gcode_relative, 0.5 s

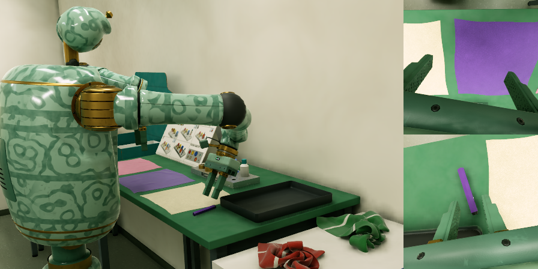R 419 -131 902, -50 -5 -86, -9 100 0, 34. L 351 233 1015, 1 0 -100, 22 97 0, 110. Base. Camera -298 -1332 1336, 49 85 -17, 86 -51 -5

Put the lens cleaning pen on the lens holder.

T1 G91 G1 X-9.1 Y-1.3 Z-7.9 A0.0 B0.5 C2.0 S31.3
